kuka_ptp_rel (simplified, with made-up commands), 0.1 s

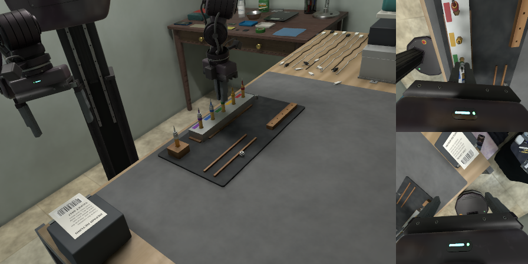R joints 10 -4 -24 113 2 -113 32, 460 -53 220, 16 7 -99, -16 -98 -10, 110. L joints 11 90 -48 119 -56 -16 43, 287 391 88, 0 0 -100, 94 33 0, 12. Torso joints 837. Base. Camera 1133 91 539, -82 20 -54, 31 94 -13

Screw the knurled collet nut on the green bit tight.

L: PTP_REL {A1 -0.10, A2 -0.01, A3 0.10, A4 -0.02, A5 -0.02, A6 0.02, A7 -11.86}
L: GRIP(9.6)
